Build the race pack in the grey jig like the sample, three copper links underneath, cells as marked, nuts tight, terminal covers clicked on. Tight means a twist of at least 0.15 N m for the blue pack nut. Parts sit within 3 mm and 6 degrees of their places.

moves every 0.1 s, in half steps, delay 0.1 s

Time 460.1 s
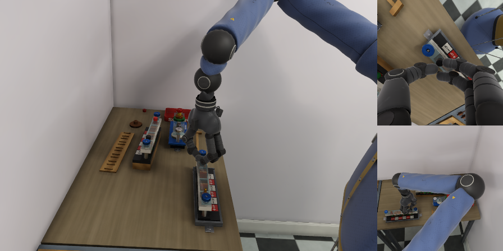C526 R519630456502600499571498430002t500484660i515514661m485503656e574501538

hold
R500500496
hold
hold
Rt500507496i500491495
Rt500502499i500497499
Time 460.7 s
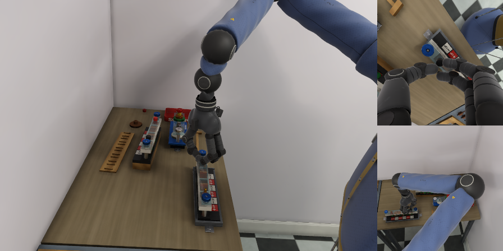C526 R519630455502600499571498430002t500484660i515514661m485503656e574501538

Rt500499500i500501500m500501500
Rt500497500i500502500m500502500
Rt500496500i500504500m500504500
Rt500495500i500505500m500505500
Rt500495499i500505499m500513502
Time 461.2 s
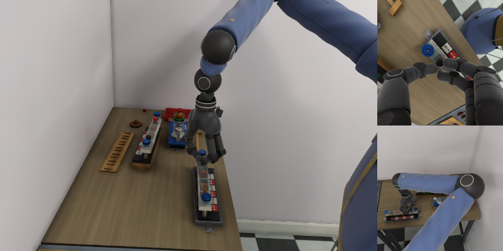C526 R519630455502600499571498430006t500482660i515516661m485505656e574501538

Rt500497499i500503499m500512503
Rt500499499m500510503
hold
Rt500501500
hold
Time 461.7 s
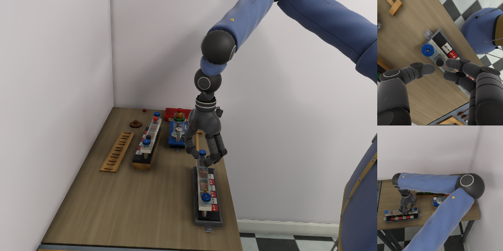C526 R519630455502600499571498430019t500478659i515520660m485519660e574501538

hold
R500488498e506492502
R502480498m500501501e508486500
R514482494
R524490492502500502500
R526496490
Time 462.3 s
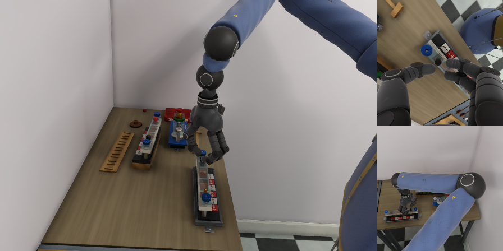C526 R522627455501600499571499430019t500479659i515521660m485520660e576498538

R522498490
R514504494
R504508496
R500512496
R500512498
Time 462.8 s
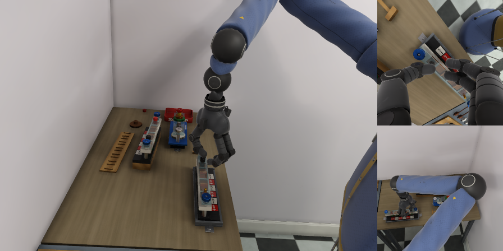C526 R525629454501600499571499430019t500479659i515521660m485520660e575499538

R502514498
R502516498
R502520498500500500500t500498503
R504522496t500497504
R504520496t500495506
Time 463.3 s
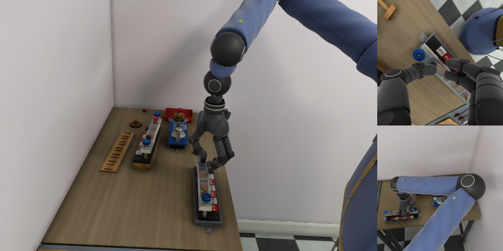C526 R525631454499600500571501430016t500482654i515521660m485520660e575500538

Rt500494507
Rt500494508
Rt500493509
R504516496t500492510
R504506496e502502502
R504494496t500491511
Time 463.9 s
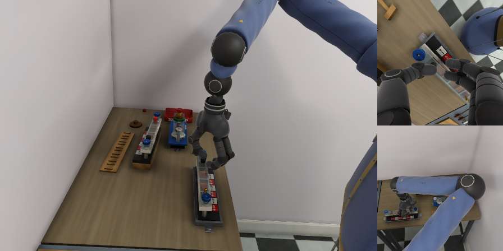C526 R525630454499600500571501430017t500481656i515521660m485520660e575499538

R504484498t500490510
R502478500
R500484498
Rt500502497
R502496496t500506494
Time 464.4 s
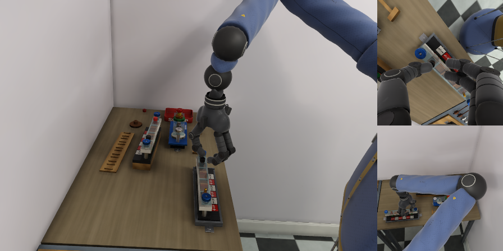C526 R525627454500600500571500430026t500472666i515521660m485520660e576497538

Rt500506494
Rt500504496
hold
hold
R500484498500502500500t500496500i500504500m500505500
R500464500502504500500
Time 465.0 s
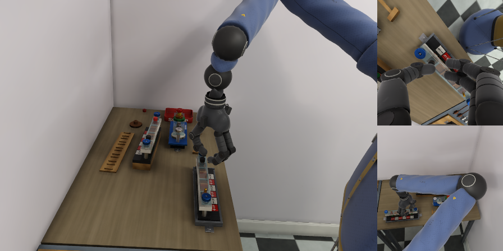C526 R525626454501600500571499430019t500478659i515521660m485520660e577497538

R494440510502512502500
R486426526502522502500e544462511
R471434558502530502500e552472521
R457454585502536502500e550492531
R448482603502542502500e539510535
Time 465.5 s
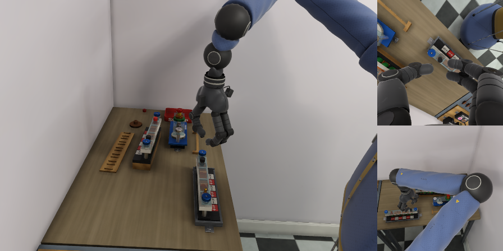C526 R520611464499600501556501417028t500474659i515524660m485525660e588489542

R442500609502546502500e529522532
R442508609502550504500e524528530
R444512611504552506500e520530528
R444512611504554506500e514530524
R444514611504556506500e510532522
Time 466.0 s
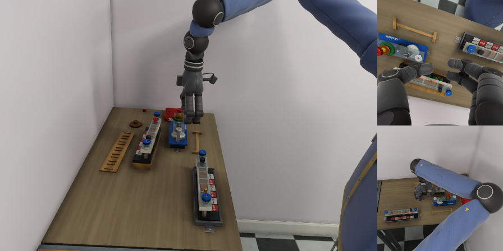C526 R505612495497600502513502401028t500474659i515524660m485525660e595496550

R442512609504558508500e504534518
R442514609504558508500e500534516
R444514611502558508500e496534514
R444512611502558508500e492536512
R444512611502558508500e486538508
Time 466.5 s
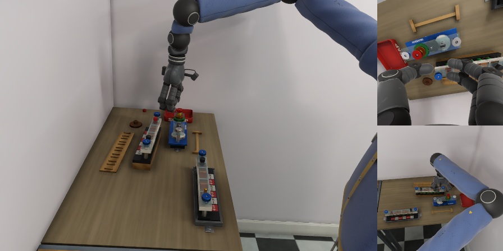C526 R489615527494600504458501409028t500474659i515524660m485525660e595504554

R442512611502556510500e480538504
R442512611502556510500e472538500
R442512611500554510500e468540497
R442514609500552510500e460540491
R442516609500550508500
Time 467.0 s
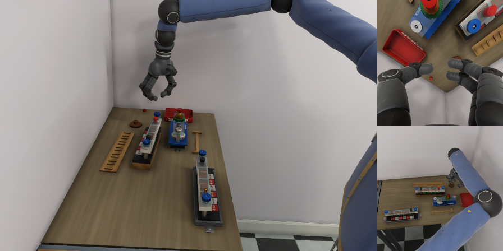C526 R473619559490599506418496443028t500474659i515524660m485525660e587513553

R442522607500546508500
R444530603502542510500
R455546585502534508500
R467556561502528506500
R481550532502518504500
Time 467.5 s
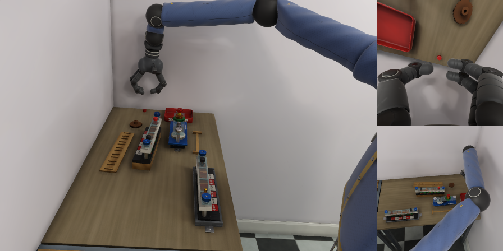C526 R459629587488599508403490479028t500474659i515524660m485525660e573528547

R492534508502510504500
R500516498
hold
hold
R498498496502500500500
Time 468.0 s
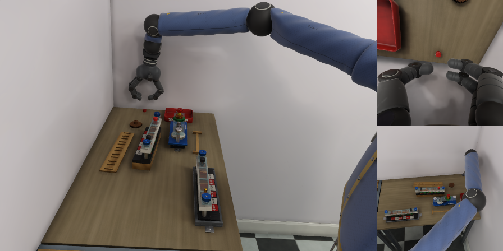C526 R458635590486599509402488486028t500474659i515524660m485525660e573531548

hold
hold
hold
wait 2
R502494498
hold
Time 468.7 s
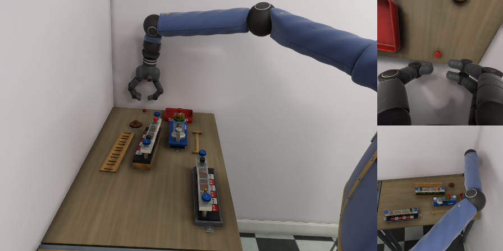C526 R457636590487599510402488486028t500474659i515524660m485525660e572532548

hold
R502496496
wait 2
R502508496502500496500
R502524496506502492500e460518471
R500542496510502488500
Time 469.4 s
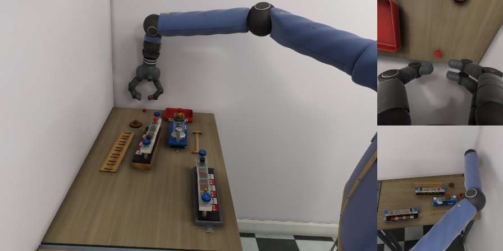C526 R458637590488599511402490486028t500474659i515524660m485525660e569532546

R498552496510500488500
R500546496506500492500
R502530498
R504514498
R504502496502500500500
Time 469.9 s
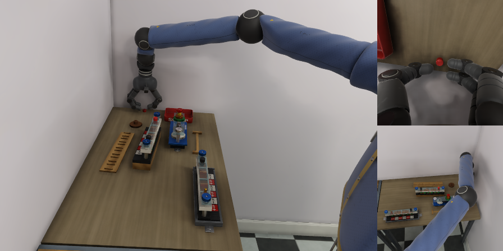C526 R458649590496599516401498486028t500474659i515524660m485525660e563538541

hold
hold
hold
hold
Rt500506500i500495500m500495500
Rt500507500
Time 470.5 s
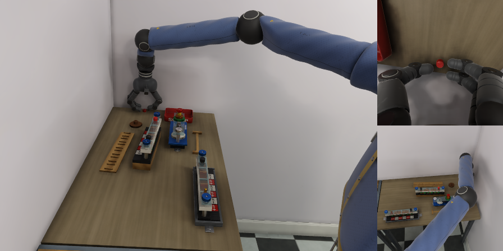C526 R458649590496598517401498486028t500474659i515524660m485525660e563539541

Ri500494500m500495500
Rt500503500i500494500m500494500
Rt500502500i500494500m500494500
Rt500502500i500494500m500494500
Rt500503500i500494500m500494500
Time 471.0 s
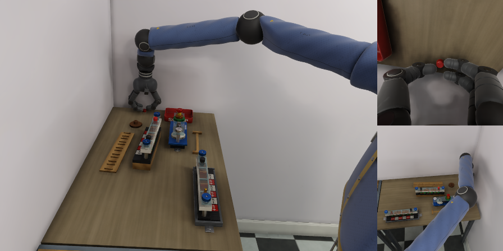C526 R458649590496598517401498486011t500482659i515515661m485516661e563539541

Rt500504500i500494500m500494500
Rt500499499i500500499m500494499
Rt500502498i500497498m500499499
Rt500505496i500495496m500498498
Rt500509495i500492496m500497497
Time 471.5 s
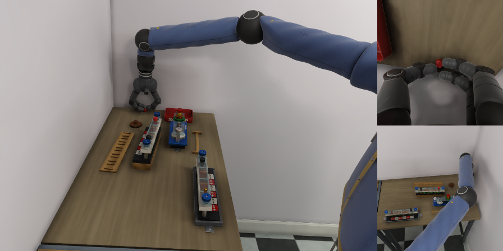C526 R458649590496598517401498486007t500482659i515513661m485509660e563539541

Rt500510495i500491496m500496497
Rm500496498
Ri500489495
hold
hold
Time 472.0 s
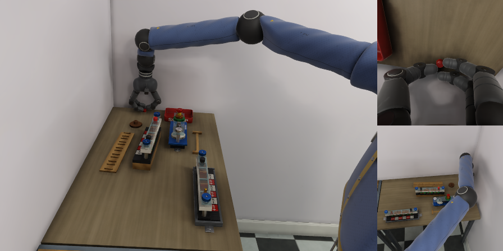C526 R458649590496598517401498486003t500484659i515514662m485505657e563538541

R502488498
R502476498
R502452496
R502430494
R506404484e498452490
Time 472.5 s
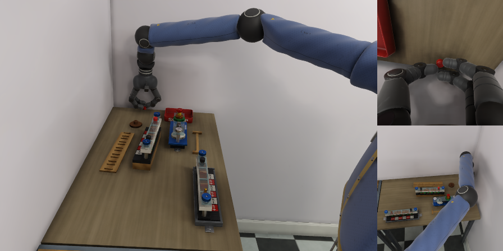C526 R458642590496598517401498486003t500484659i515515662m485504656e564533541

R513388468e512438496
R523396442e526438506
R533416417e534434509
R538446397e536436507
R544470385498496498500e536454511
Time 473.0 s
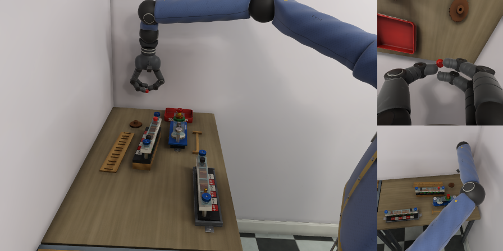C526 R463617575495598518401497486003t500484659i515515662m485504656e576512545

R546488379498492498500e532464511
R546494379498490500500e528458502
R546494375496490500500e522466500
R548494375496488498500e518482504
R546496377498488498500t500508496i500488493e512490504
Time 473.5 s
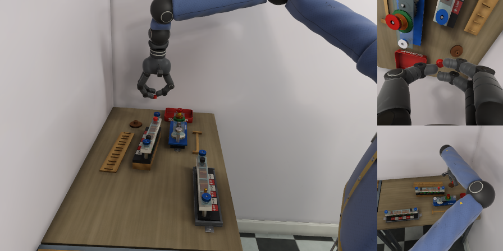C526 R475614542493598517402497478003t500484659i515515662m485504656e585501547

R544496377498486500500e506492500
R544496377496486500500e502492496
R544496377496486500500e496472482
R546494375498486500500e490456470
R546494375498486500500e486468472
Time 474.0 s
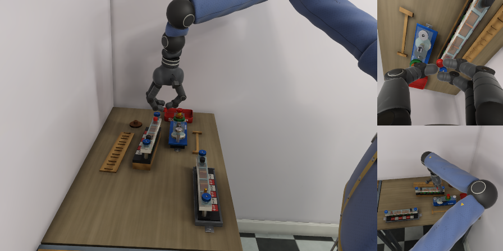C526 R488613509490598516406496466003t500484659i515515662m485504656e586492542

R546494377498486498500e480484476
R544496377498486498500e474490476
R544496377498488500500e470490472
R544496375498488500500e467488465
R546494375498490500500e463488459
